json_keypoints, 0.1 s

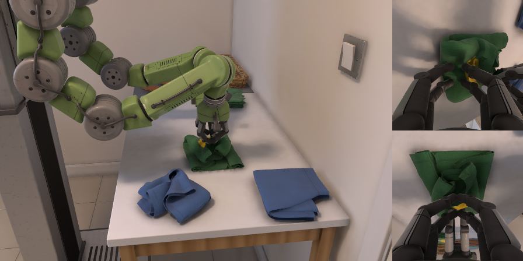R 458 -82 857, 0 37 -93, -100 0 0, 0, tips 19 -7 146, 18 6 146, -18 6 146, -18 -6 146. L 461 1 820, -1 -42 -91, -1 -91 42, 14, tips 19 15 147, 18 -15 147, -18 -15 147, -18 15 146. Base. Camera 308 -978 1336, 10 89 -45, 99 -12 -1
{"right": {"points": [457.5, -126.0, 969.0, 467.8, -82.0, 857.4, 447.8, -82.0, 857.3], "thumb": [18.5, -7.3, 145.8], "index": [18.4, 5.8, 145.9], "middle": [-18.4, 6.4, 146.1], "ring": [-18.4, -6.4, 146.0]}, "left": {"points": [461.8, 51.4, 928.6, 461.1, -14.3, 826.8, 461.3, 16.1, 812.7], "thumb": [18.6, 14.8, 146.7], "index": [18.4, -14.8, 146.8], "middle": [-18.4, -15.0, 146.8], "ring": [-18.4, 14.8, 146.5]}, "base": [0.0, 0.0, 0.000]}

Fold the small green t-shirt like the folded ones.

{"right": {"thumb": [18.5, -5.2, 144.3], "index": [18.4, 2.5, 144.3], "middle": [-18.4, 2.9, 144.2], "ring": [-18.4, -3.3, 143.9]}, "left": {"points": [461.6, 50.7, 926.6, 460.8, -15.1, 824.9, 461.0, 15.5, 810.7], "thumb": [18.6, 14.5, 147.1], "index": [18.4, -15.4, 147.0], "middle": [-18.4, -14.7, 147.0], "ring": [-18.4, 15.4, 146.8]}, "base": [0.0, 0.1, 0.000]}
